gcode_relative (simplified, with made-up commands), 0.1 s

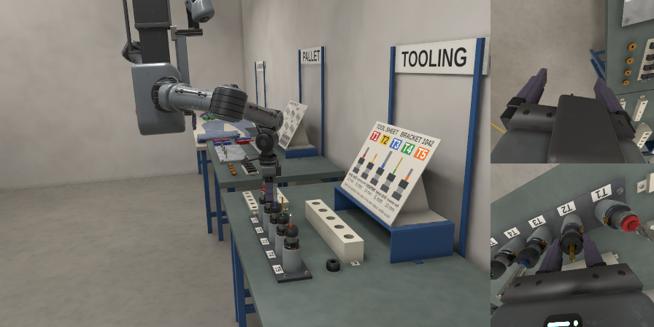R 371 -318 966, 0 0 -100, 21 98 0, 40. L 100 581 1108, 0 0 -100, 91 -41 0, 94. Base. Camera 69 -1671 1446, 15 96 -25, 98 -17 -5

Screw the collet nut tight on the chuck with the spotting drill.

T1 G91 G1 X0.0 Y0.0 Z0.0 A0.0 B0.0 C-1.0 S51.1
